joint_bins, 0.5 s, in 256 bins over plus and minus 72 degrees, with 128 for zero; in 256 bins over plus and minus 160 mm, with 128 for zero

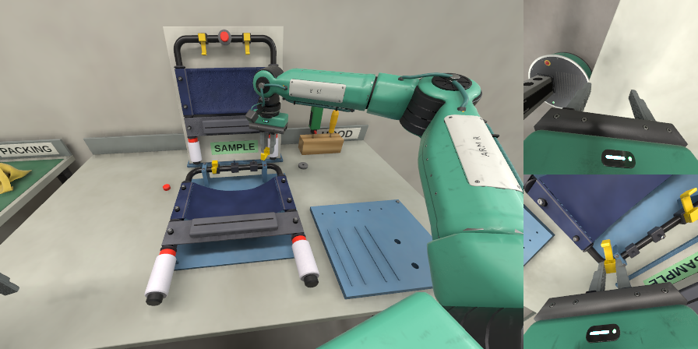R joints 111 40 -106 85 -74 89 -96, 660 -262 967, 0 0 -100, 68 74 0, 19. L joints 114 77 -110 128 -84 90 -41, 430 368 894, 0 0 -100, 100 -1 0, 72. Torso joints 507. Base. Head -22 38. Camera 134 -31 1310, 73 -29 -62, -37 -93 0

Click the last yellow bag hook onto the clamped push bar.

119 115 132 111 125 127 83 0 128 128 128 128 128 128 128 167 128 128 128 128 128 128
